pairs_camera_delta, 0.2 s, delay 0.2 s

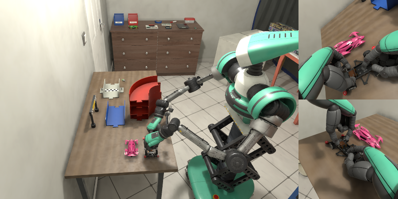R 52 244 1224, 25 95 17, -82 30 -49, 0, tips 32 78 94, 31 111 121, 5 41 64, -10 37 59, -22 37 55. L 11 265 1135, -3 76 64, 100 -2 7, 14, tips 15 -27 124, 15 -67 125, 6 -44 75, -10 -40 66, -22 -39 60. Base. Camera 1763, 2 -80 -59

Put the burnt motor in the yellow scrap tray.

R: position x=+1 y=+7 z=+8 rotation rx=+1.8 ry=+1.2 rz=-1.0 thumb thumb_x=+0 thumb_y=-4 thumb_z=+5 index index_x=-11 index_y=-8 index_z=+2 middle middle_x=+0 middle_y=+0 middle_z=+0 ring ring_x=+0 ring_y=+0 ring_z=+0 little little_x=+0 little_y=+0 little_z=+0 | L: position x=-2 y=+12 z=+7 rotation rx=+0.0 ry=+0.0 rz=-0.1 grip=+1 thumb thumb_x=+0 thumb_y=+0 thumb_z=+0 index index_x=+0 index_y=+0 index_z=+0 middle middle_x=+0 middle_y=+0 middle_z=+0 ring ring_x=+0 ring_y=+0 ring_z=+0 little little_x=+0 little_y=+0 little_z=+0 | base forward=+0 left=+0 turn_left=+0.0
